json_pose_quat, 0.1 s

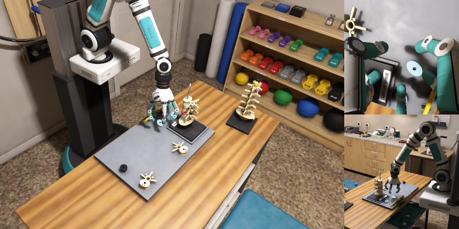R 497 -48 99, 21 -24 -95, -62 72 -32, 78, tips 0 -47 147, 45 -15 146, 27 38 146, -28 38 146, -44 -14 146. Base. Camera 943 -790 921, -35 65 -68, 84 54 8
{"arm": {"position": [0.497, -0.048, 0.099], "rotation": [0.055, -0.343, 0.925, -0.152], "gripper": 0.078, "thumb": [0.000, -0.047, 0.147], "index": [0.045, -0.015, 0.146], "middle": [0.027, 0.038, 0.146], "ring": [-0.028, 0.038, 0.146], "little": [-0.044, -0.014, 0.146]}, "base": [0.000, 0.000, 0.000]}

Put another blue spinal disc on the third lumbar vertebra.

{"arm": {"position": [0.498, -0.046, 0.093], "rotation": [0.078, -0.421, 0.888, -0.167], "middle": [0.028, 0.039, 0.146], "little": [-0.044, -0.015, 0.146]}}
